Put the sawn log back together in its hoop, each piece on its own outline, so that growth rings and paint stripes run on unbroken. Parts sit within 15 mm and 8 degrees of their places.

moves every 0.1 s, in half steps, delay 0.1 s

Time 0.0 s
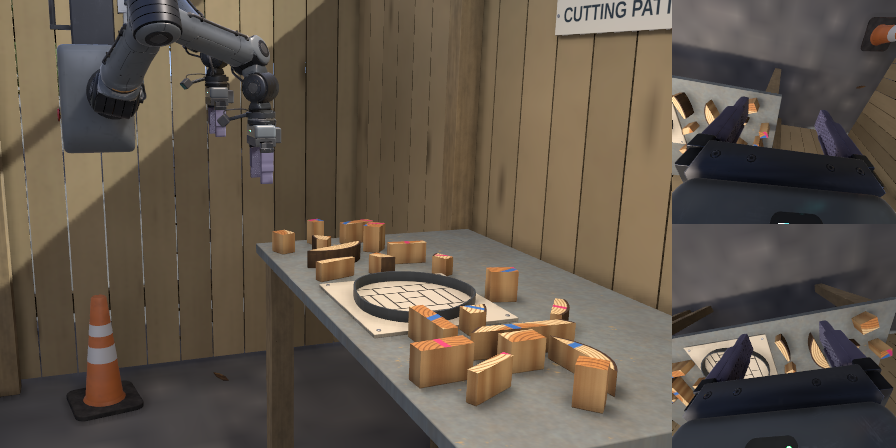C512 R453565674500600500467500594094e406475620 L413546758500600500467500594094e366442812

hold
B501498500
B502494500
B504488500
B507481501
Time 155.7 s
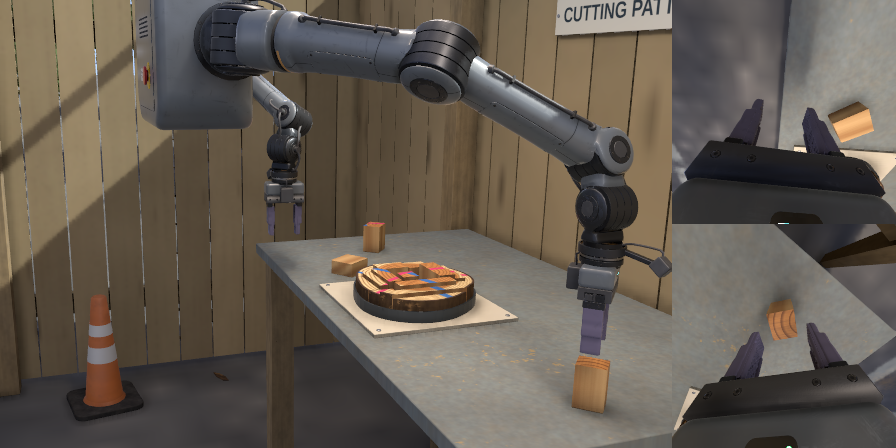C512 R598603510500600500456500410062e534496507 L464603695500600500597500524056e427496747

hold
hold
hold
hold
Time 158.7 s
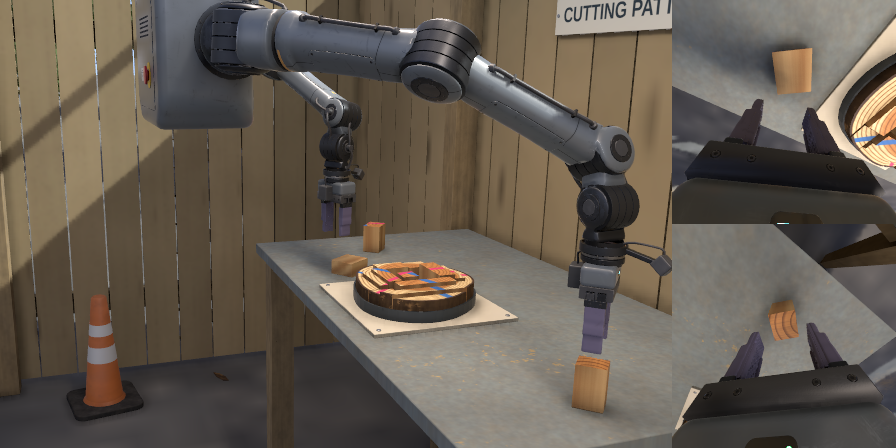C512 R599602510500600500456500410062e534496507 L495601691500600500569500427056e453494738

L380500530500412500500e382502538
L395500525500422500500
L414500519502438501500
L443502512501460503500
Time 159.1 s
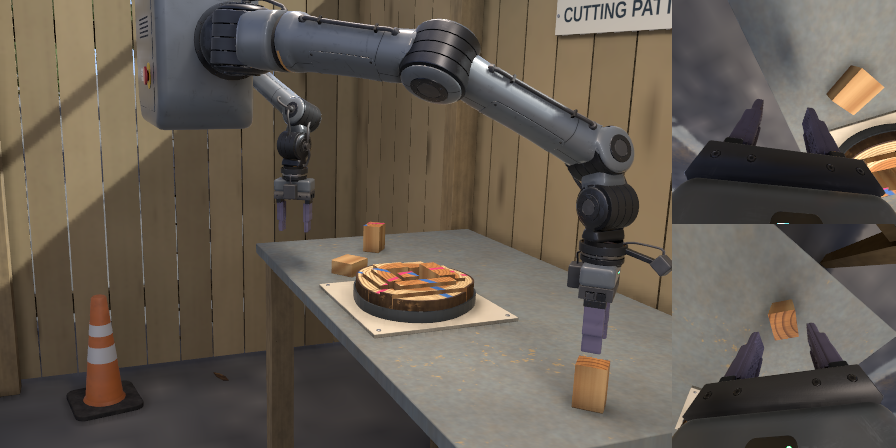C512 R599602511500600500456500410062e534496507 L467601698501600500599499489056e424495747

L471502507500478500500
L491500503
hold
hold
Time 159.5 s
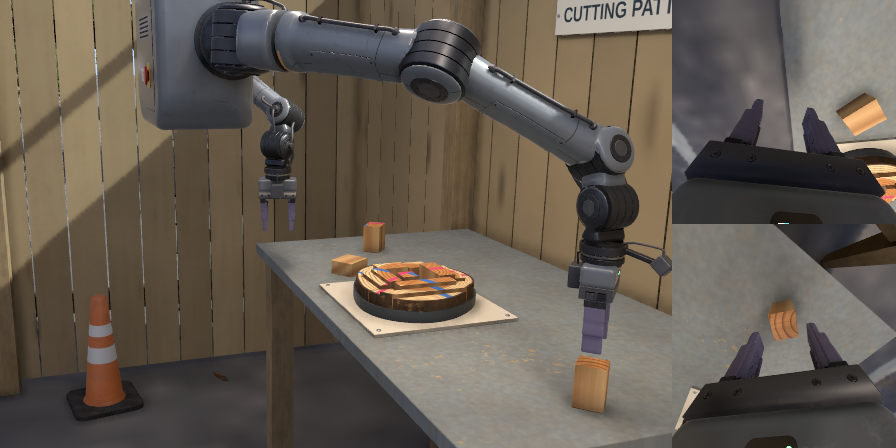C512 R599602510500600500456500410062e534496507 L461601699501600500600499504056e419495747

hold
hold
L506500499500504500500
L515500496500510500500
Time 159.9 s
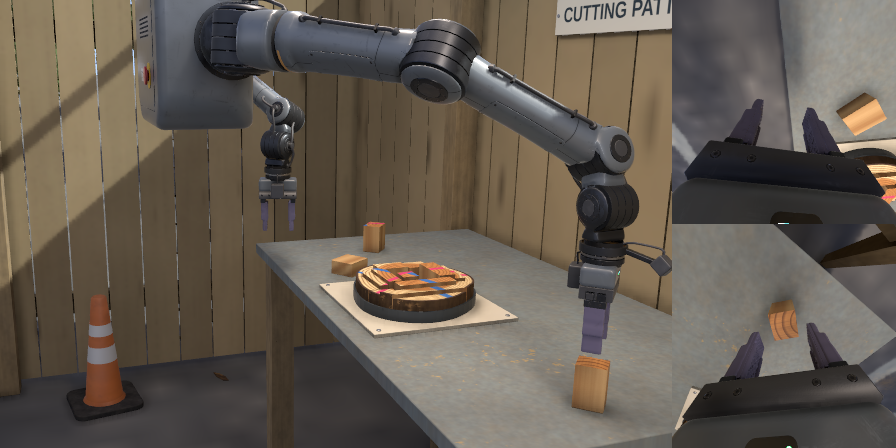C512 R599602510500600500456500410062e534496507 L461601699500600500600500503056e419495747

L538500490500528500500
L563500485499548502500
L591500480500568500500
L610500474500582500500e617492471
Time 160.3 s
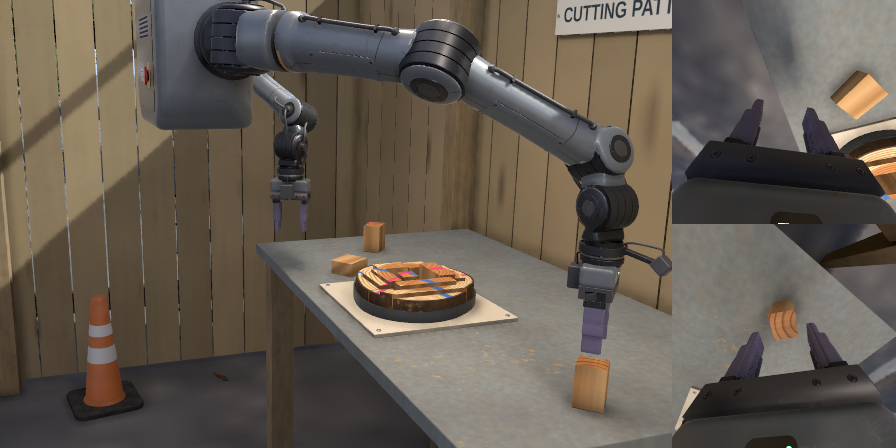C512 R599602510500600500456500410062e534496507 L475601696500600500595500468056e434495745

L620500470500588500500e622486460
L618500472500590500500
L605500475500582500500
L588500478500568500500
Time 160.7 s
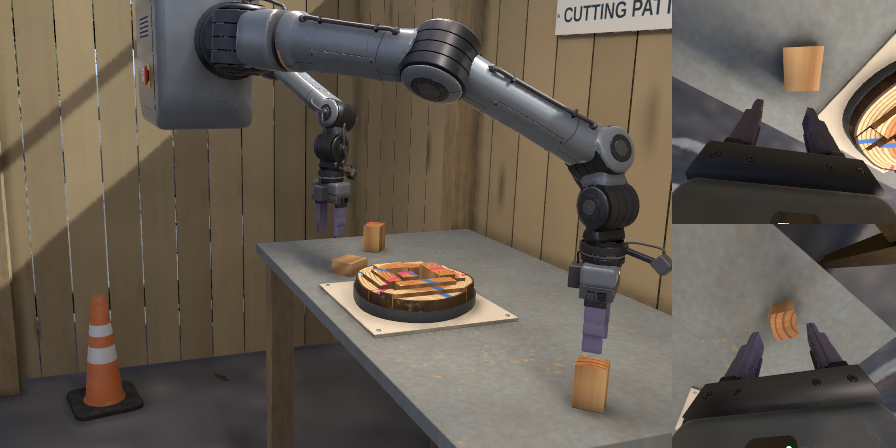C512 R599602510500600500456500410062e534496507 L500602690500600500555500417056e458493736

L561500486500546500500
L534500492500526500500
L514500497500512500500
hold
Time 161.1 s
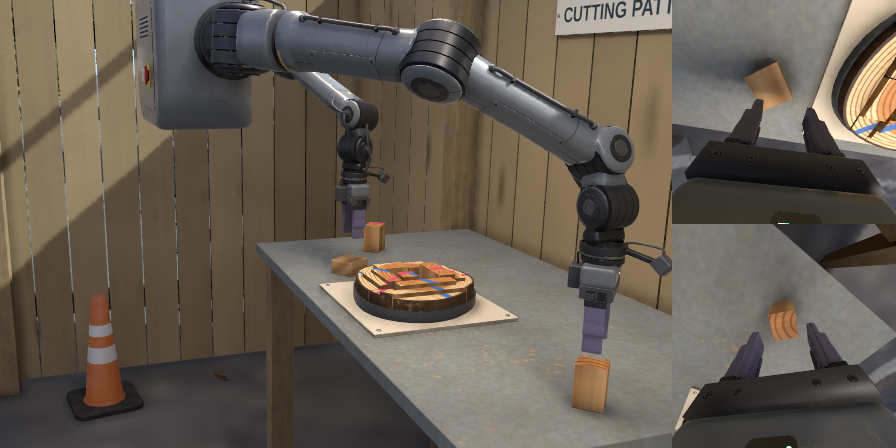C512 R599602510500600500456500410062e534496507 L509602687499600500534500406056e465492731

hold
hold
L493500503500496500500
L485498504500488500500
L463498508500472500500
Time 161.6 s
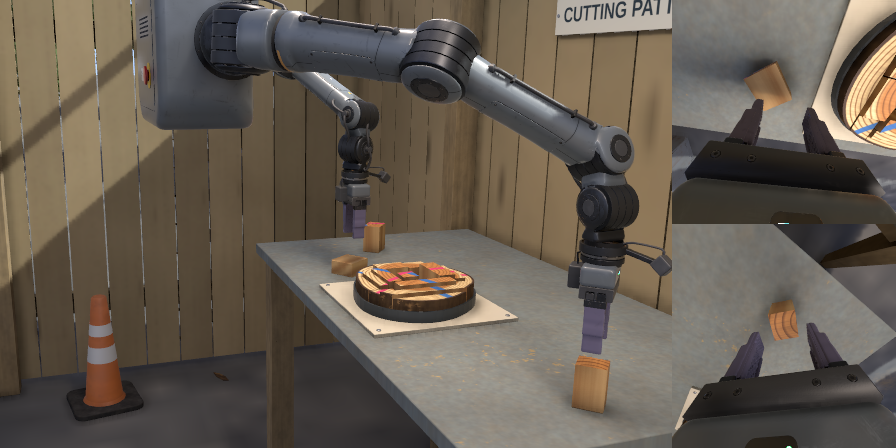C512 R599602510500600500456500410062e534496507 L509601688499600500534500406056e465492731

L437500515500452500500e451500532
L408502522500432500500
L390502526500418500500
L380502527500410500500
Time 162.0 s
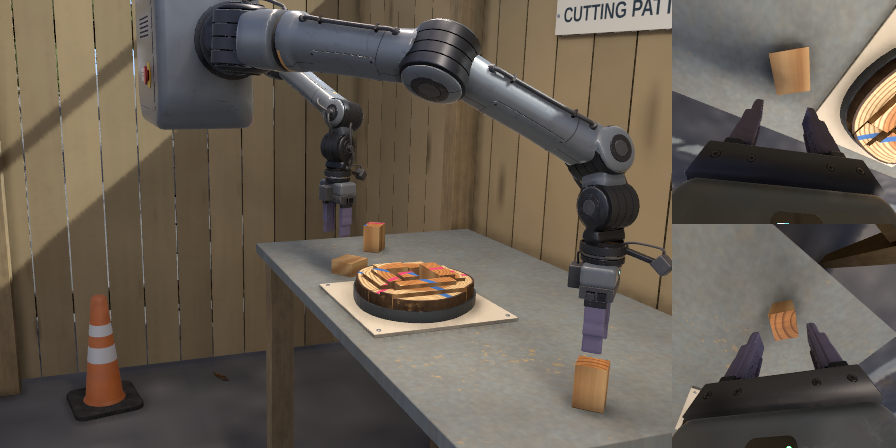C512 R599602510500600500456500410062e534496507 L492601692500600500571500429056e449494741

L382500528500410500500
L394500524500418500500e392500528
L412500520500432500500
L440500513500454500500
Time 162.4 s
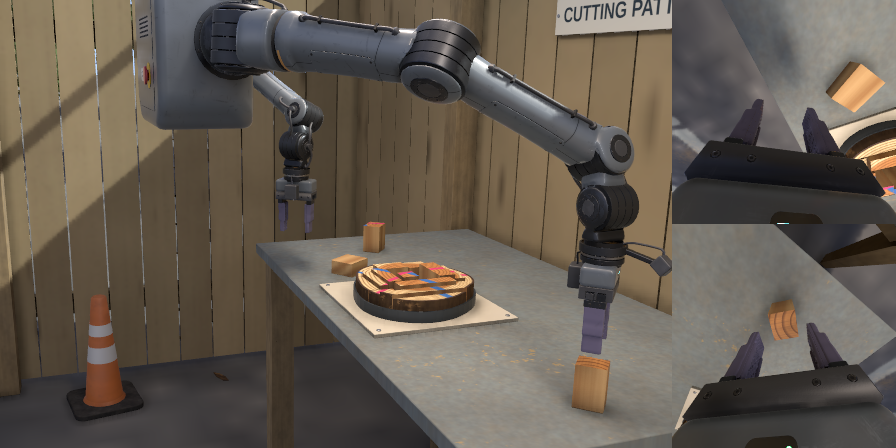C512 R599603511500600500456500410062e534496507 L468601697500600500599500486056e424495747

L464502507500472500500
L485502504
hold
hold
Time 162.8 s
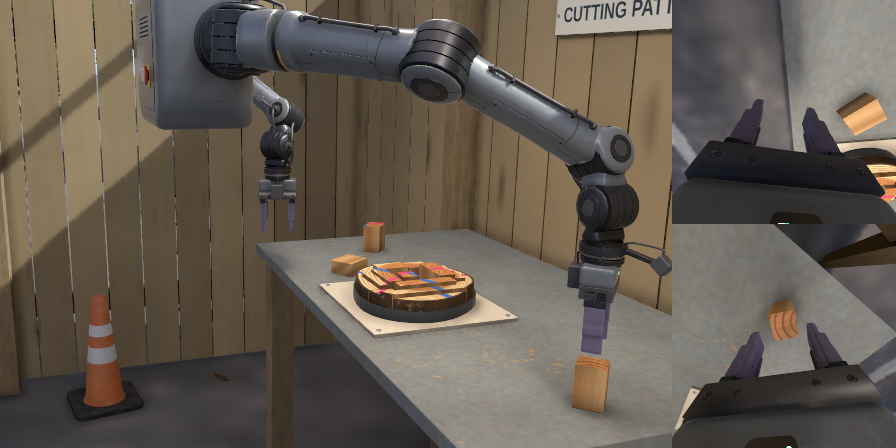C512 R599602510500600500456500410062e534496507 L461602699501600500600499505056e418495747

hold
hold
L506498499500504500500
L515498496500510500500
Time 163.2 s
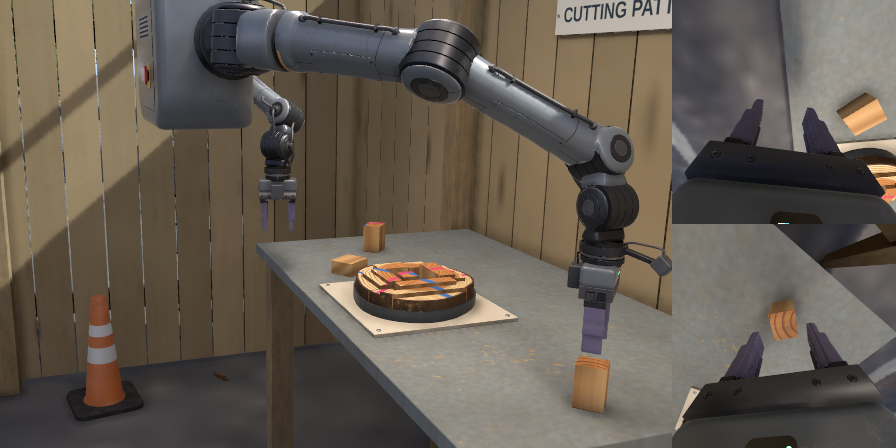C512 R599602510500600500456500410062e534496507 L461601699501600500600499503056e419495747

L537498492500528500500
L562500484500548500500
L590500479500566500500e603496481
L609500475502582501500e620488473
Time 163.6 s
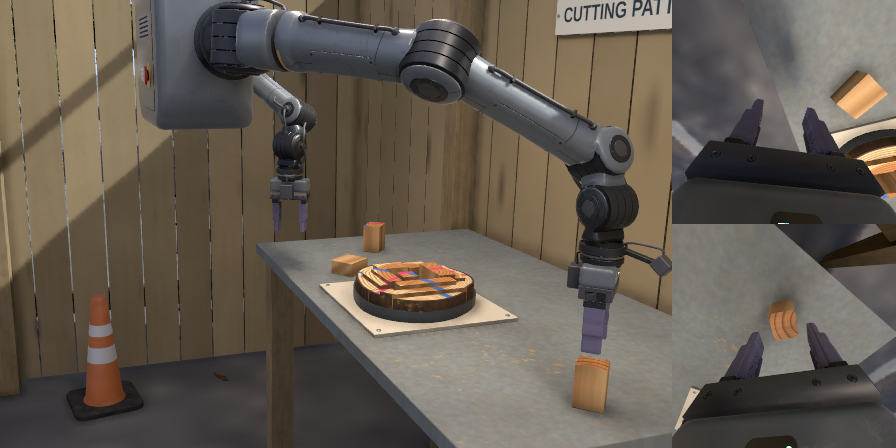C512 R599603510500600500456500410062e534496507 L474601695500600500595500469056e434495745

L619500475500590500500
L618500472500590500500
L605500475500582500500
L590498479500570500500
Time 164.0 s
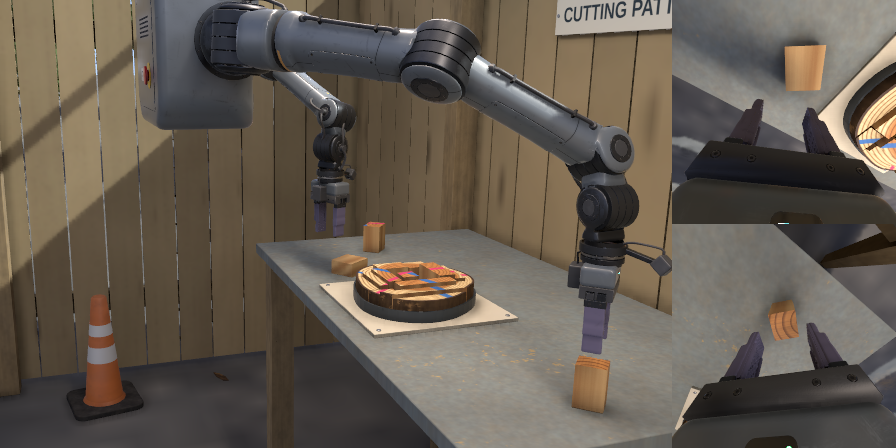C512 R599602510500600500456500410062e534496507 L497601690500600500561500421056e453494739

L562500487500550500500
L537500492501528498500
L514500497501512498500e514494490
L503500499500504500500e504492498
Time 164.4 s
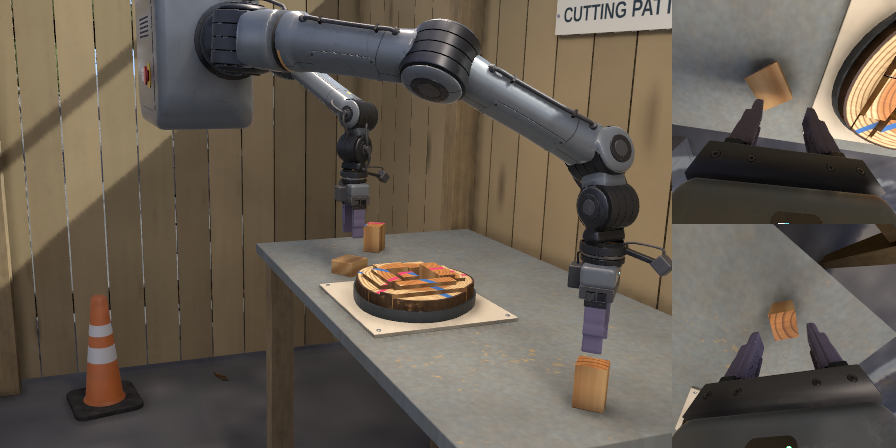C512 R599602510500600500456500410062e534496507 L509601687500600501532501405056e466492731

hold
hold
hold
L494500501500496500500
L486500503500488500500
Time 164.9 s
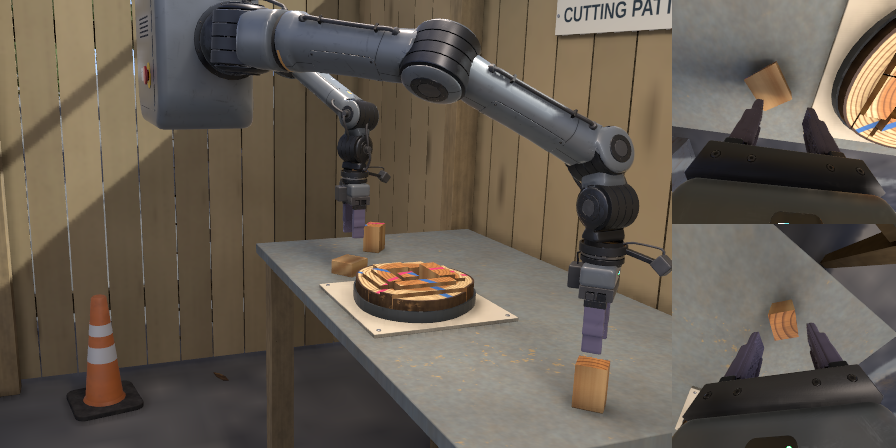C512 R599602510500600500456500410062e534496507 L509601688500600500532500405056e465492731

L463500508500472500500
L438500516500452500500
L409500523500432500500
L391502525500418500500
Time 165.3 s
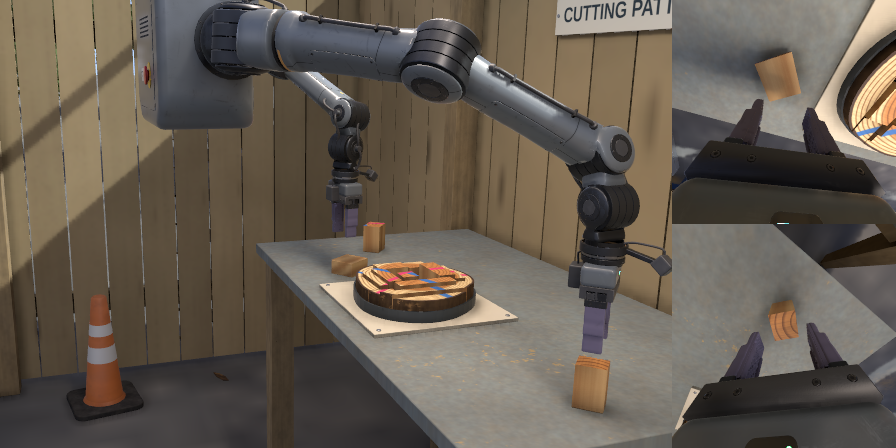C512 R599602510500600500456500410062e534496507 L499601690500600500558500418056e454494738

L381502525500410500500e395508544
L383500526500410500500e390502536
L394500524500418500500e393504526
L409500520500430500500e404500517
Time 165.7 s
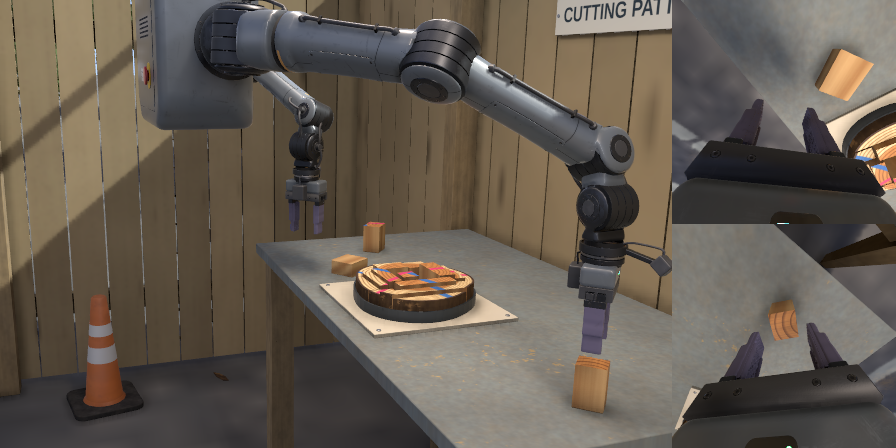C512 R599602510500600500456500410062e534496507 L473601696500600500596500472056e430495746

L438500513500452500500e429502508
L466500508500474500500e459500503
L485502504499488502500
hold
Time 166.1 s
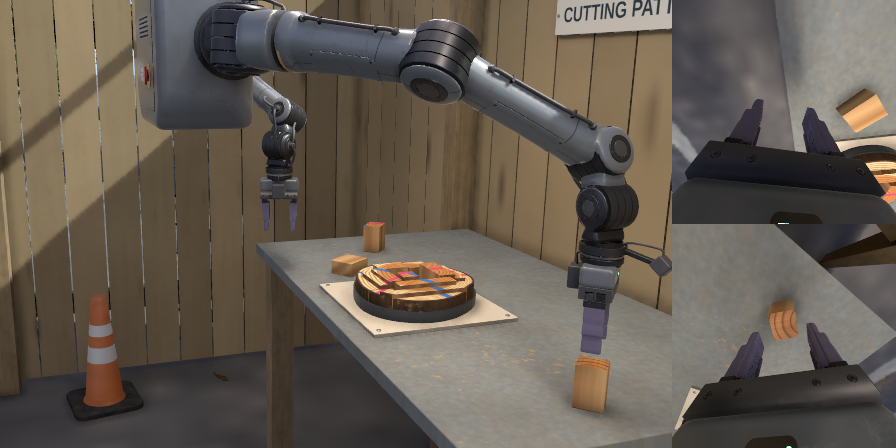C512 R599602510500600500456500410062e534496507 L461601698501600500600499503056e420495747

hold
hold
hold
L506498499500504500500
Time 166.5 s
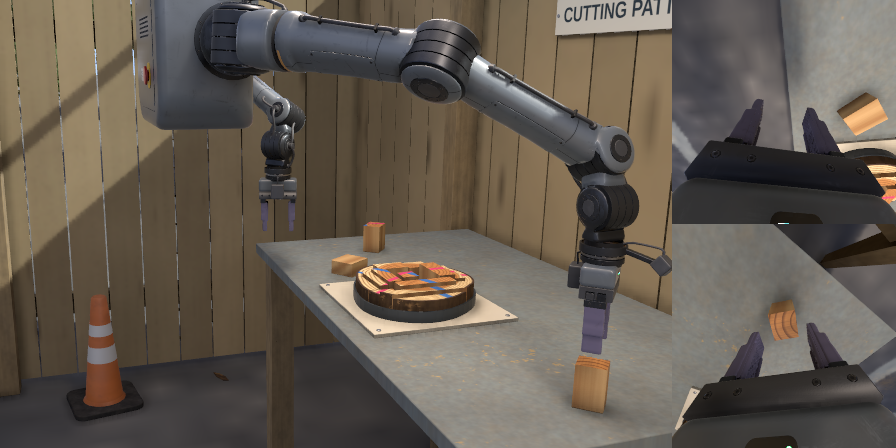C512 R599602510500600500456500410062e534496507 L461601699500600500600500504056e419495747

L515498496500512500500
L540500491500528500500
L566500485500546500500
L594500479500566500500
